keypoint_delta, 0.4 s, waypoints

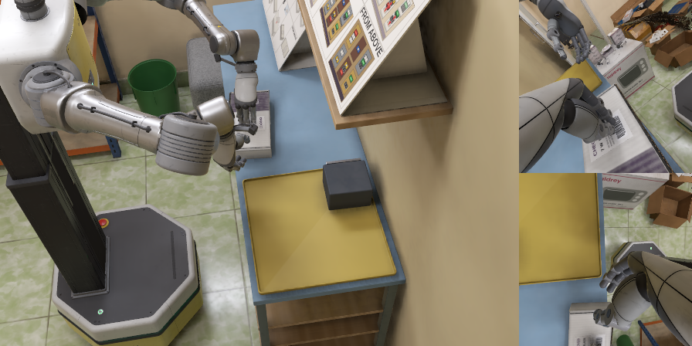R -118 1228 1101, 36 64 68, -39 76 -52, 39, tips 14 23 134, 25 78 135, 7 79 135, -12 79 131. L -125 1304 1300, 0 100 -2, -1 2 100, 0, tips 17 -43 135, 25 -55 136, 6 -55 135, -11 -56 132. Base. Camera 2170, -5 77 64, 100 6 0

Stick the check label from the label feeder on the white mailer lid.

R500500500501496502498503497t500500500i500500500m500499500r500499500 L536503501501500500501500500t504468484i495518491m499509495r500499500 B500500500
